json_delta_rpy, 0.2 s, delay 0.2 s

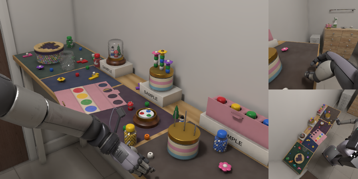R 536 -403 39, 73 6 -68, 9 -100 0, 13, tips 13 21 105, 13 57 106, 5 37 63, -9 34 56. Base. Camera 281 -964 609, 31 83 -47, 94 -35 1

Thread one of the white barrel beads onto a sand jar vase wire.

{"arm": {"position": {"x": -6.9, "y": 22.9, "z": 8.3}, "rotation": {"roll": 0.1, "pitch": 0.0, "yaw": 1.6}, "grip": 0.17}}
